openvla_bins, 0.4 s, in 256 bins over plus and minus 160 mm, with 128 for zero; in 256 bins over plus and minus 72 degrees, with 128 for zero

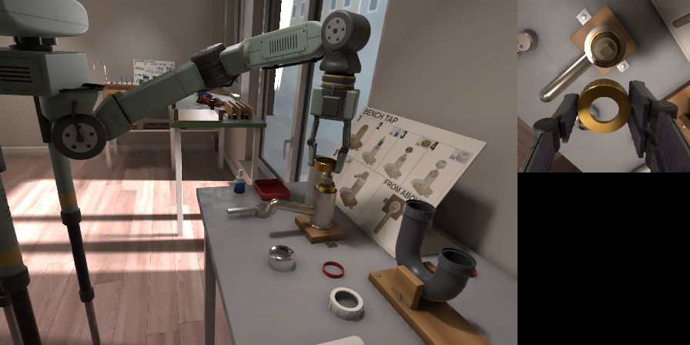R 143 -27 646, -6 93 37, 92 20 -35, 46. Base. Camera 402, 7 -93 -37

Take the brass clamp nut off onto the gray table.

101 184 95 123 204 158 79 128 128 128
